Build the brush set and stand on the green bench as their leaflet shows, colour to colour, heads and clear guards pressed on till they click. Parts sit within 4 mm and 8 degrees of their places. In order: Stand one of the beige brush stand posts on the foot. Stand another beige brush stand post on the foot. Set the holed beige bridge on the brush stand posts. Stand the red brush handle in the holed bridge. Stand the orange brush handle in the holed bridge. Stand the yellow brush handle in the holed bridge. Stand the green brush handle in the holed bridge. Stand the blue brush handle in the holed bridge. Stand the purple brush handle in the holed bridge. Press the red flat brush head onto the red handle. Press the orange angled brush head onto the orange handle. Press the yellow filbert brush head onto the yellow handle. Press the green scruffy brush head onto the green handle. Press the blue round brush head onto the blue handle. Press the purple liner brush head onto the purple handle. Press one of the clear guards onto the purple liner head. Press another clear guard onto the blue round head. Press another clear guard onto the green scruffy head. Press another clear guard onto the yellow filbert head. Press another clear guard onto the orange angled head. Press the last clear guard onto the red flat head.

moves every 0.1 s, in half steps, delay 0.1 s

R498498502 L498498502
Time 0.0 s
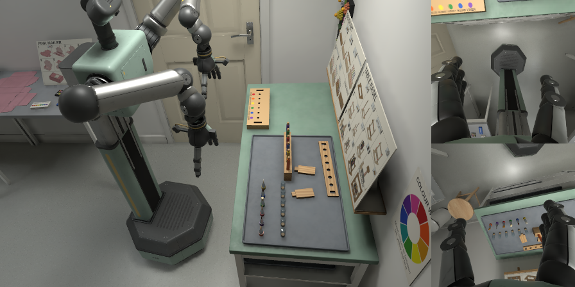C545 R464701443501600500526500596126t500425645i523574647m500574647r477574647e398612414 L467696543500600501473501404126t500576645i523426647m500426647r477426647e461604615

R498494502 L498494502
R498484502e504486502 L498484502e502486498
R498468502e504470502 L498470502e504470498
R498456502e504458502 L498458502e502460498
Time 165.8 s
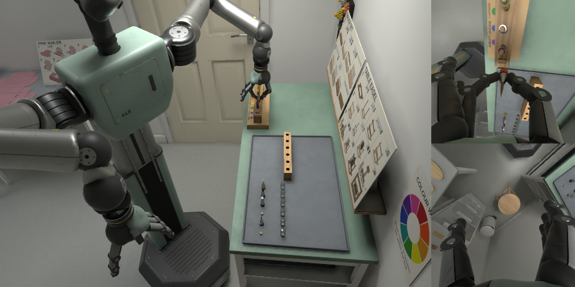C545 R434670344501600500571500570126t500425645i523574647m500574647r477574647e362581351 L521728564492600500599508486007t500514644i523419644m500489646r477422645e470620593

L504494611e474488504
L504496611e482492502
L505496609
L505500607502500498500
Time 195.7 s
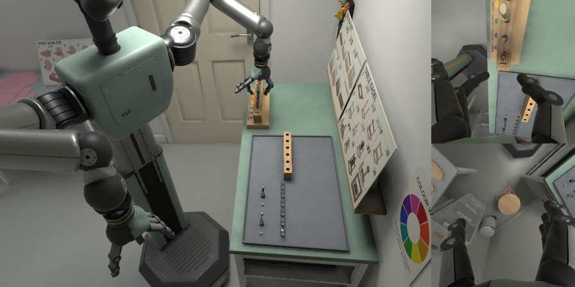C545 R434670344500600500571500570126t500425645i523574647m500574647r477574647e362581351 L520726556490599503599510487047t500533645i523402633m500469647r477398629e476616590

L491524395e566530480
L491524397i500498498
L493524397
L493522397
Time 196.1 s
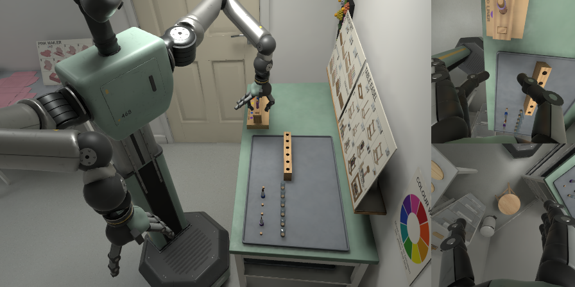C545 R434670344501600500571500570126t500425645i523574647m500574647r477574647e361582352 L519732533491600503599510486047t500533645i523404635m500469647r477398629e492622584

L493524397
L493524397498500498500
L493522397
L491522395
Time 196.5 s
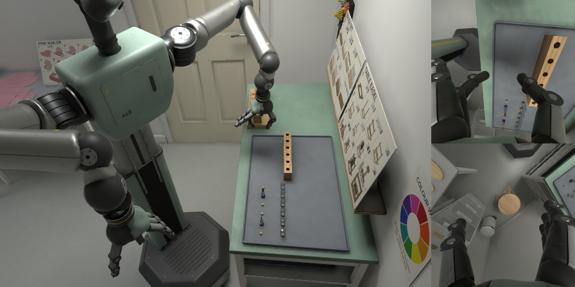C545 R434670344500600499571500570126t500425645i523574647m500574647r477574647e361582352 L517737511491600502599509486047t500533645i523404635m500469647r477398629e510629571

L493524397
L493524399e572530406
L493524397e565530397
L493522395
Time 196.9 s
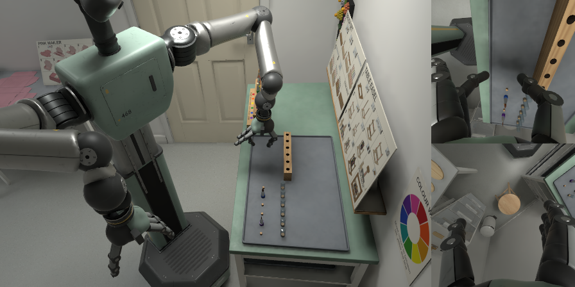C545 R434670344501600499571500570126t500425645i523574647m500574647r477574647e361581351 L516743488491600502599509486047t500533645i523404635m500469647r477398629e526636551

L491524397498500500500
L493522397
L493522401
L492524403
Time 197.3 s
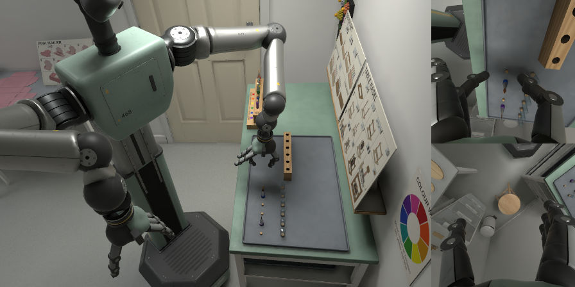C545 R434670343501600500571500570126t500425645i523574647m500574647r477574647e361581351 L515749465491600502599509486047t500533645i523404635m500469647r477398629e534644528

L494526409498500498500
L494524433
L495520461
L497512486
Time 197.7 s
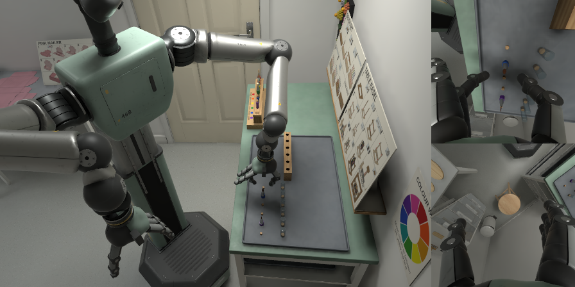C545 R434671343501600500571500570126t500425645i523574647m500574647r477574647e361581352 L514754450492600501599508486047t500533645i523404635m500469647r477398629e535649513

hold
hold
hold
hold
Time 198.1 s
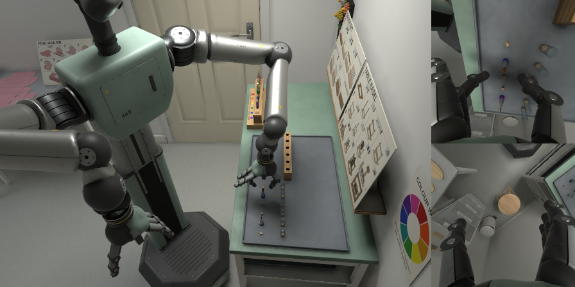C545 R434670344501600500571500570126t500425645i523574647m500574647r477574647e361581352 L514755449492600501599508486047t500533645i523404635m500469647r477398629e535650512

hold
L500498502
hold
L500498502
hold
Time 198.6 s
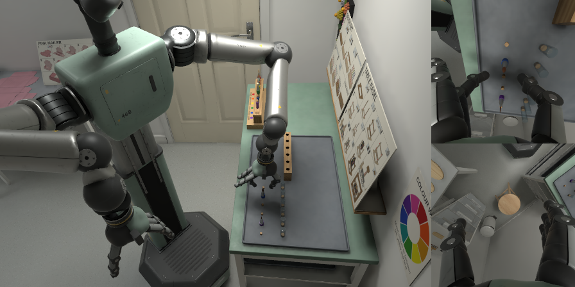C545 R434670343501600500571500570126t500425645i523574647m500574647r477574647e361581352 L514755449492600501599508486047t500533645i523404635m500469647r477398629e535649512

hold
hold
L498512502502500500500t500496500i500493494m500504500e501500488
L498528502t500495500m500505500
L500542500t500495500m500505500
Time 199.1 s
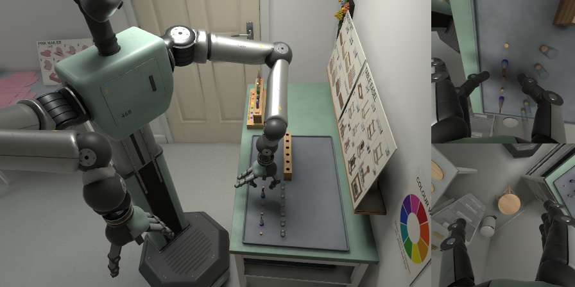C545 R434670343501600500571500570126t500425645i523574647m500574647r477574647e361582352 L514758449492600502599508486042t500531645i523401633m500471647r477398629e535650511

L498550502t500495500m500505500
L500546502500500500500t500494500m500505500
L500534502t500495500m500505500
L498516502t500495500m500505500
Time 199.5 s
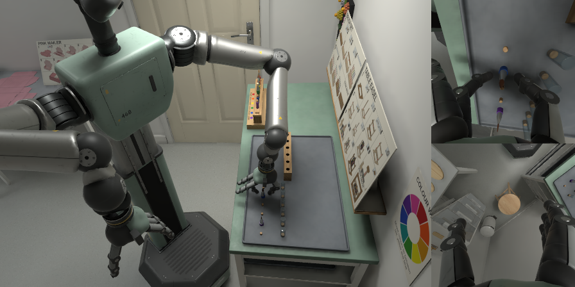C545 R434670343501600500571500570126t500425645i523574647m500574647r477574647e361581352 L514768449491600502599509486031t500525645i523399631m500477647r477398629e533655508

Lt500495500m500505500
Lt500495500m500505500
Lt500495500m500505500
Lt500495500m500505500
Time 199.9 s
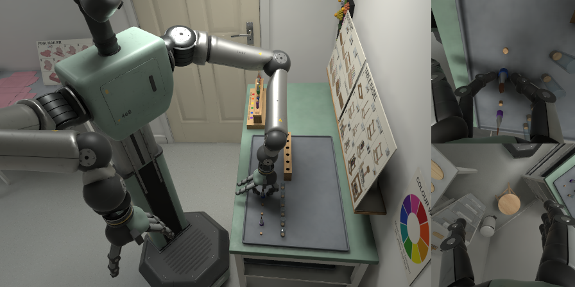C545 R434670343501600500571500570126t500425645i523574647m500574647r477574647e361581352 L514768449492600502599509486019t500520645i523399631m500483647r477398629e533656508

Lt500495500m500505500
Lt500495500m500505500
Lt500495500m500505500
Lt500499499m500502499
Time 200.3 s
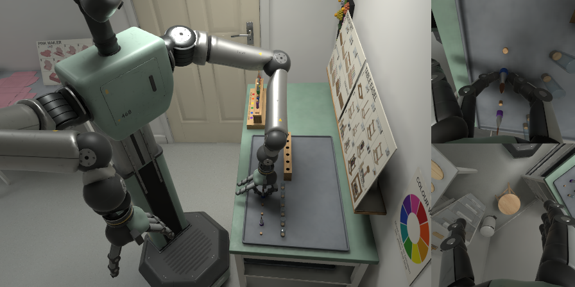C545 R434670343501600500571500570126t500425645i523574647m500574647r477574647e361581352 L514768449492600502599509486011t500515645i523399631m500487647r477398629e533656508

Lt500492496i500500499m500514493r500501501
Lt500484492i500503502m500526486r500504504
Lt500478489i500505504m500532481r500507506
Lt500479490i500505504m500530483r500507506
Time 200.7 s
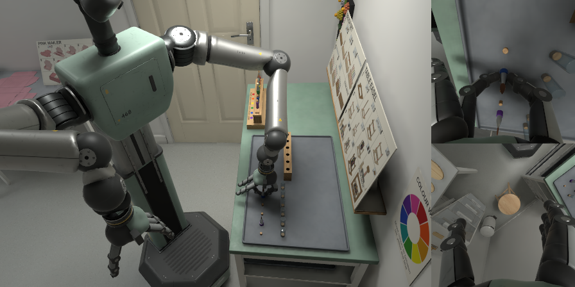C545 R434670343501600500571500570126t500425645i523574647m500574647r477574647e361582352 L514768449492600502599509486008t500514644i523405636m500489646r477401632e533656508

Li500504503r500507505
L500496502i500503502r500507505
L500482502t500480490r500505504
L499464506i500501500m500531482r500507504
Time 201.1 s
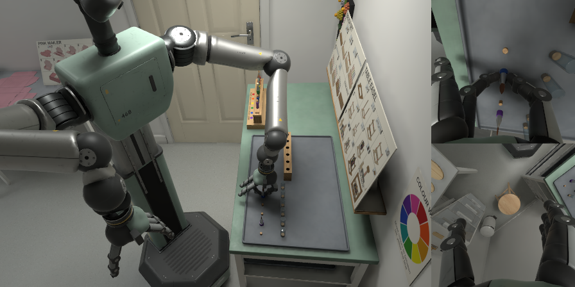C545 R434670343501600500571500570126t500425645i523574647m500574647r477574647e361582352 L514767450492600502599509486007t500514644i523412641m500489646r477409639e533655509

L500448526r500504502
L499442552r500501500
L501448578
L501462598
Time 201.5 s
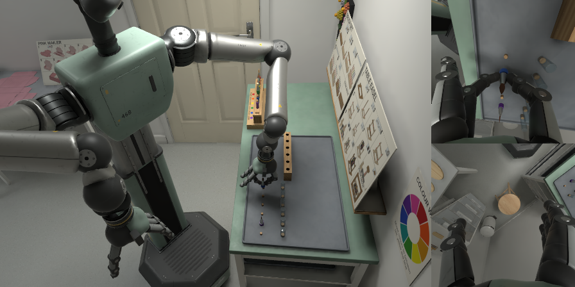C545 R434670343501600500571500570126t500425645i523574647m500574647r477574647e361582352 L515756460492600502599508486007t500514644i523416643m500489646r477417644e534648522

L503470607
L503472607
L501472604
L501470604
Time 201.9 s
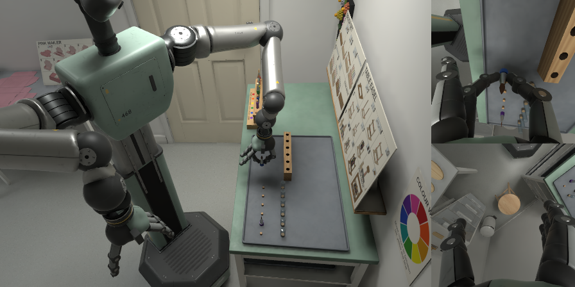C545 R434670344501600500571500570126t500425645i523574647m500574647r477574647e361582352 L516749483492600502599508486007t500514644i523416643m500489646r477417644e528640545

L503470605
L503470605
L501470606
L501470608
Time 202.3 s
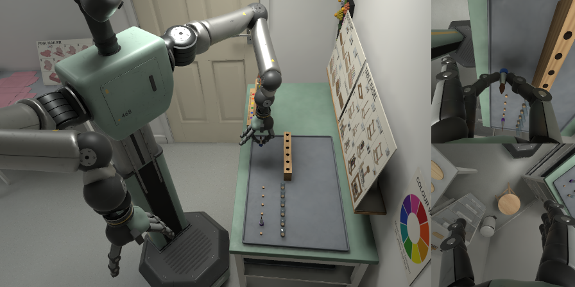C545 R434670344501600500571500570126t500425645i523574647m500574647r477574647e361582351 L517743506492600502599508486007t500514644i523416643m500489646r477417644e514631567

Re504498500 L501472606e417464575
L503470607
L501470602
L501470606
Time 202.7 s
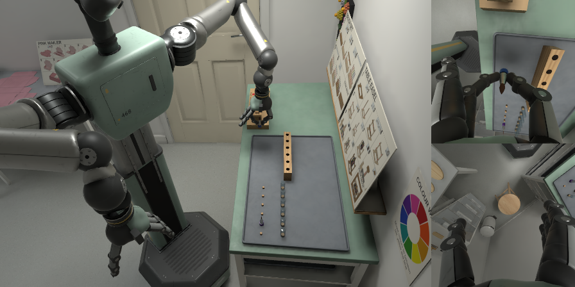C545 R434670344501600500571500570126t500425645i523574647m500574647r477574647e361581352 L518736530492600502599508486007t500514644i523416643m500489646r477417644e495623582

L501470604
L501470604e423470531
L503470605e423476527
L501472604500498498500
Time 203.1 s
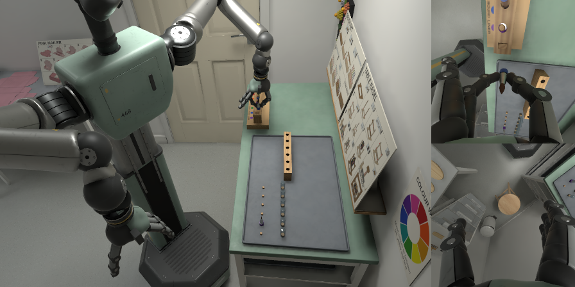C545 R434670344501600500571500570126t500425645i523574647m500574647r477574647e362581351 L519730553492600501599508486007t500514644i523416643m500489646r477417644e478616590

L501480604
L501490598500500500500
L500504574
L500514544
